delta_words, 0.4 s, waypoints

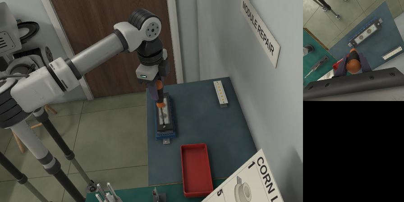R -68 539 585, -1 100 0, 41 0 91, 33. Camera 759, -11 70 71, 99 16 0

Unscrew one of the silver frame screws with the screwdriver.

R left 1 cw 54 close 10
